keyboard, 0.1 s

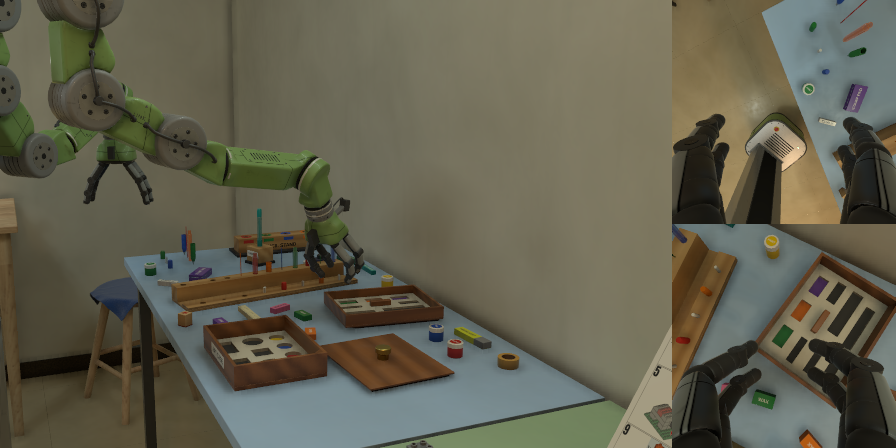R 8 472 1676, 25 91 34, 80 0 -60, 55, tips 18 -36 146, 18 36 147, -18 36 147, -18 -36 147. L -542 363 1942, 0 100 0, 100 0 -3, 126, tips 18 74 147, 18 -74 147, -18 -74 147, -18 74 147. Base. Camera 572, 0 21 98, 100 -1 0

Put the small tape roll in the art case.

R> r1 s1 L> a1 B 1 -1 -0.2
